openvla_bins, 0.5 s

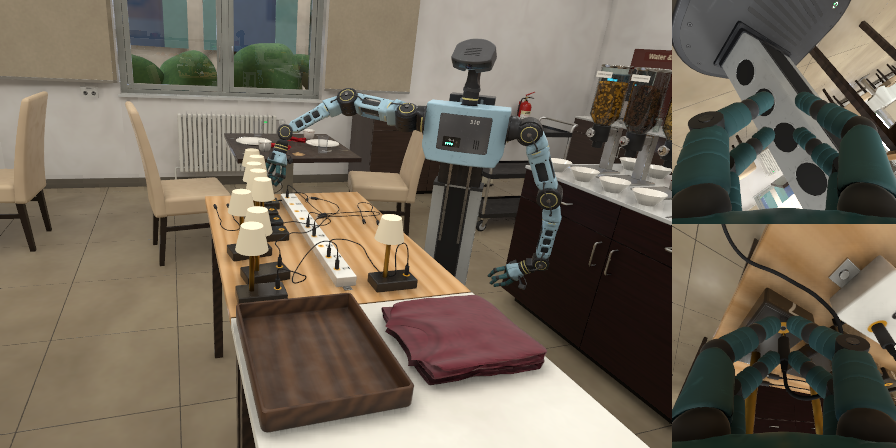R -279 -182 2088, -27 96 5, 80 25 -55, 4, tips 18 -10 131, 19 10 131, -19 11 132, -19 -11 131. L 708 252 2162, -73 42 53, -68 -38 -63, 17, tips 19 17 131, 19 -17 131, -19 -16 131, -19 17 131. Base. Camera 1465, 7 -93 -36

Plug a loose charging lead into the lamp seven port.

127 133 130 128 128 128 9 128 128 128 128 128 128 128 128 127 128 129 127 128 128 128 128 128 128 40 128 128 128 128 128 128 128 128 128 128 128 128 128 128 128
